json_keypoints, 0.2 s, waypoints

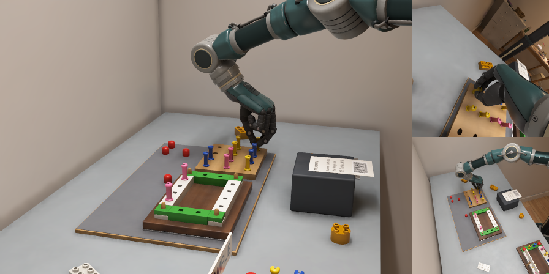R 23 -721 49, 0 1 -100, -56 83 1, 1, tips 15 39 124, 24 55 125, 6 54 125, -10 40 63, -21 39 57. Base. Camera 829 74 443, -60 -73 -33, -77 64 0
{"arm": {"points": [23.0, -722.0, 169.0, 28.9, -729.6, 48.9, 17.2, -712.2, 49.1], "thumb": [14.5, 38.9, 123.6], "index": [24.4, 55.4, 125.5], "middle": [5.9, 54.5, 124.9], "ring": [-9.8, 39.9, 63.3], "little": [-20.9, 39.3, 57.0]}, "base": [0.0, 0.0, 0.000]}

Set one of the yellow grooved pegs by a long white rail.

{"arm": {"points": [23.2, -721.7, 182.0, 28.8, -728.9, 61.9, 17.7, -712.3, 62.1], "thumb": [15.7, 46.2, 120.9], "index": [22.4, 49.4, 123.5], "middle": [5.6, 51.9, 123.7], "ring": [-9.8, 39.9, 60.3], "little": [-20.0, 39.3, 55.2]}}
